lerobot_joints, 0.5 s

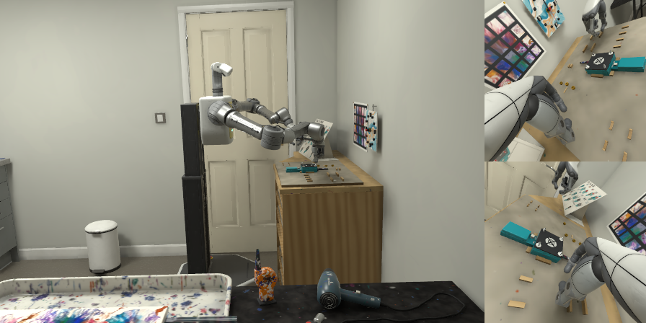R joints 52 53 -54 108 85 -56 -18, 623 -127 978, 1 5 -100, 26 96 5, 9, tips 17 33 122, 18 69 123, 7 47 80, -11 43 71. L joints 49 81 -64 136 51 -49 44, 537 252 1023, 0 0 -100, -83 56 0, 6, tips 17 -35 122, 18 -67 124, 6 -47 80, -11 -43 71. Torso joints 795. Base. Camera 313 -2492 1437, -5 98 -18, 100 4 -4
{"right_j1.pos": 52.4, "right_j2.pos": 53.0, "right_j3.pos": -53.7, "right_j4.pos": 107.9, "right_j5.pos": 84.7, "right_j6.pos": -55.7, "right_j7.pos": -18.4, "right_grip.pos": 9, "right_thumb_x.pos": 16.7, "right_thumb_y.pos": 32.7, "right_thumb_z.pos": 122.3, "right_index_x.pos": 18.1, "right_index_y.pos": 68.5, "right_index_z.pos": 123.4, "right_middle_x.pos": 7.1, "right_middle_y.pos": 47.4, "right_middle_z.pos": 79.7, "right_ring_x.pos": -10.5, "right_ring_y.pos": 43.1, "right_ring_z.pos": 70.9, "left_j1.pos": 48.7, "left_j2.pos": 81.5, "left_j3.pos": -63.7, "left_j4.pos": 136.0, "left_j5.pos": 50.9, "left_j6.pos": -48.6, "left_j7.pos": 44.5, "left_grip.pos": 6, "left_thumb_x.pos": 17.0, "left_thumb_y.pos": -34.6, "left_thumb_z.pos": 122.1, "left_index_x.pos": 18.1, "left_index_y.pos": -67.3, "left_index_z.pos": 124.0, "left_middle_x.pos": 6.5, "left_middle_y.pos": -46.5, "left_middle_z.pos": 79.7, "left_ring_x.pos": -10.5, "left_ring_y.pos": -43.3, "left_ring_z.pos": 70.8, "t1.pos": 794.9, "forward.pos": 0.0, "left.pos": 0.0, "turn_left.pos": 0.0}

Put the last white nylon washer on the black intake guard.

{"right_j1.pos": 58.8, "right_j2.pos": 49.1, "right_j3.pos": -48.2, "right_j4.pos": 74.6, "right_j5.pos": 107.8, "right_j6.pos": -76.0, "right_j7.pos": -64.3, "right_grip.pos": 9, "right_thumb_x.pos": 17.0, "right_thumb_y.pos": 33.0, "right_thumb_z.pos": 122.3, "right_index_x.pos": 17.6, "right_index_y.pos": 68.5, "right_index_z.pos": 123.3, "right_middle_x.pos": 7.1, "right_middle_y.pos": 46.5, "right_middle_z.pos": 79.4, "right_ring_x.pos": -10.5, "right_ring_y.pos": 43.5, "right_ring_z.pos": 70.6, "left_j1.pos": 48.6, "left_j2.pos": 81.5, "left_j3.pos": -63.7, "left_j4.pos": 136.0, "left_j5.pos": 50.9, "left_j6.pos": -48.6, "left_j7.pos": 44.5, "left_grip.pos": 5, "left_thumb_x.pos": 16.8, "left_thumb_y.pos": -35.1, "left_thumb_z.pos": 122.1, "left_index_x.pos": 18.0, "left_index_y.pos": -66.8, "left_index_z.pos": 123.8, "left_middle_x.pos": 6.3, "left_middle_y.pos": -46.8, "left_middle_z.pos": 80.0, "left_ring_x.pos": -10.6, "left_ring_y.pos": -43.2, "left_ring_z.pos": 70.6, "t1.pos": 794.9, "forward.pos": -0.2, "left.pos": -0.2, "turn_left.pos": 0.0}
